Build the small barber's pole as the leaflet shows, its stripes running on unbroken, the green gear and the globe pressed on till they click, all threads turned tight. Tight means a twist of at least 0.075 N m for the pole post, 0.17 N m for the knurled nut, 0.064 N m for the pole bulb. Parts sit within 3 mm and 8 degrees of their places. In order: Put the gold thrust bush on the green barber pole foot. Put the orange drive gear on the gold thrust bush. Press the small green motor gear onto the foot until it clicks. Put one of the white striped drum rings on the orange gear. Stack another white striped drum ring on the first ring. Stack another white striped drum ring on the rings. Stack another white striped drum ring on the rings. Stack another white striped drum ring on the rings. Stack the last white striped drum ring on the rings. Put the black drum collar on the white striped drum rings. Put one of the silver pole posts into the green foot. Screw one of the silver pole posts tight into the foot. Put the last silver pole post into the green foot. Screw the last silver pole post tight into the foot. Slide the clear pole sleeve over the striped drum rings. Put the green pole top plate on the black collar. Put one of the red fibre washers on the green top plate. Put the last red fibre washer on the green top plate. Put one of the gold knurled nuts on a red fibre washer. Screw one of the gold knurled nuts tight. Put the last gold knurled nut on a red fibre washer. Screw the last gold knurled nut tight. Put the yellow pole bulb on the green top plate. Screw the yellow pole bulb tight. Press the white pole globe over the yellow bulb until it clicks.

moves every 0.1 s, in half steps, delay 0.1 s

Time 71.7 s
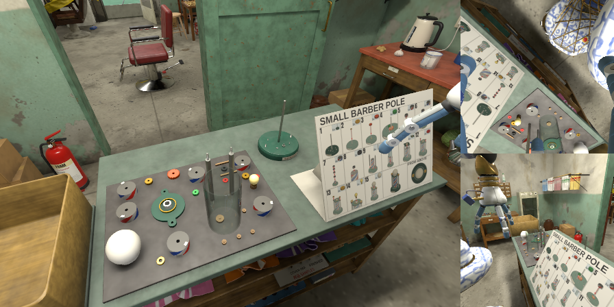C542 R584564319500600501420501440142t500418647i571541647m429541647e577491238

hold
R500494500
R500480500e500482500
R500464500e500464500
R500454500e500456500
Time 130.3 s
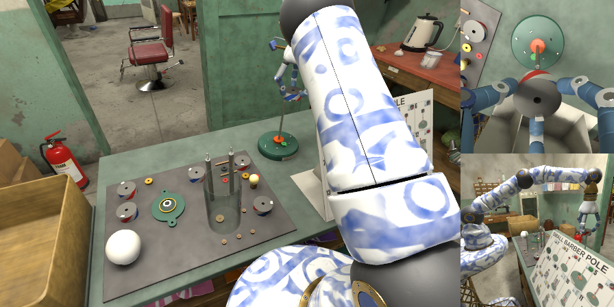C542 R547583421500600500595500532050t500467646i529517646m470516646e528517342

hold
R493502504501498502500
R484508513503496501500
R480516518503496501500
R480524518503496501500
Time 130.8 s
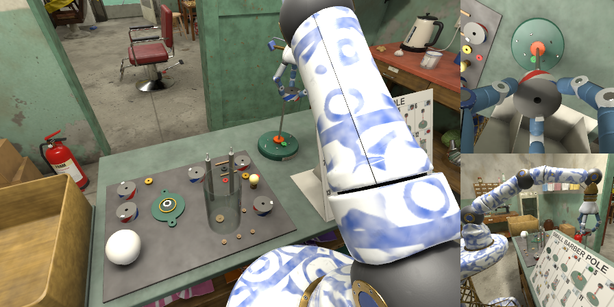C542 R545585423499600501594500534050t500467646i529517646m470516646e528519343

R489524513
R494518506501498502500
R498510501
R500504500
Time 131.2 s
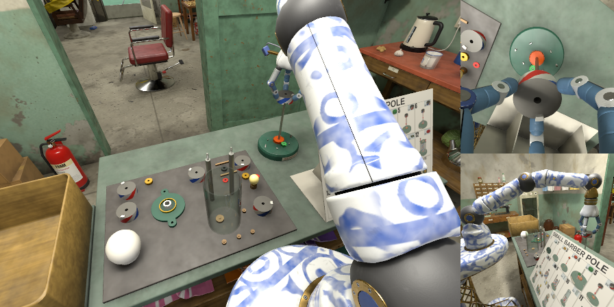C542 R542589425498600501593501535050t500467646i529517646m470516646e528522344

Ri490495497m512496497
hold
hold
R500526500
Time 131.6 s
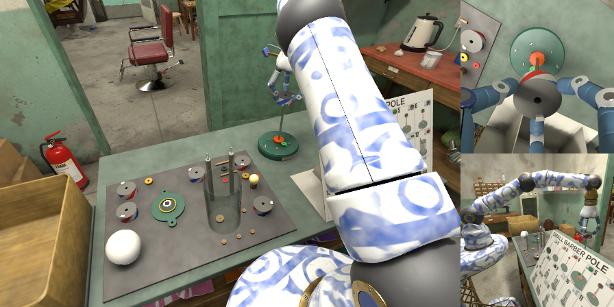C542 R543590425498600501593501536050t500467646i529517646m471517646e528522344

R500554500
R500576500
R500582500
R500570500e487528509
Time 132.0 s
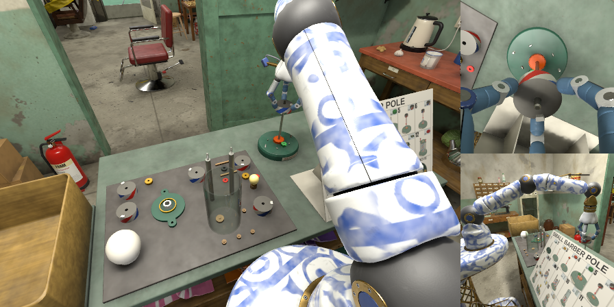C542 R542602425498600501593501536050t500467646i529517646m471517646e527526346

R500548500
R500522500502500499500
hold
R500500500
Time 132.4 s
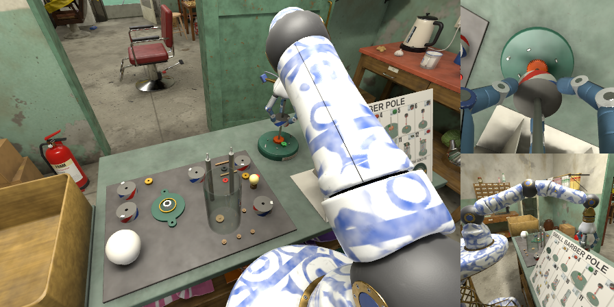C542 R542611425498600502593501536050t500467646i529516646m471517646e525529347

hold
Rt500493501
Ri494497498m507497498
Rt500493500
